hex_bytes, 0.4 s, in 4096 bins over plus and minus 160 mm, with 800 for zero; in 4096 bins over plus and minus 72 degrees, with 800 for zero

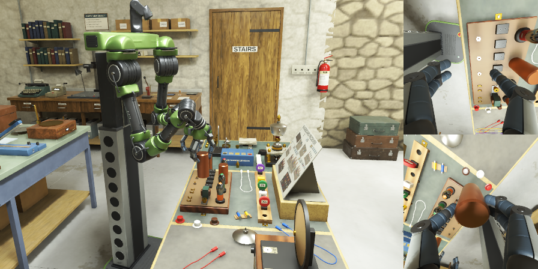R 0 489 1286, 2 100 -1, -85 1 -53, 48, tips 0 -32 144, 12 33 146, -12 33 147. L -63 591 1692, 0 100 0, 95 0 -30, 71, tips 0 45 146, 12 -44 146, -12 -44 147. Base. Camera 801, 0 29 96, 100 1 0

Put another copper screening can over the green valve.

7F87F77FD800800800BC980080080080080080080080080080B8008018008008006DF8008008008008008008008008008D8D79800
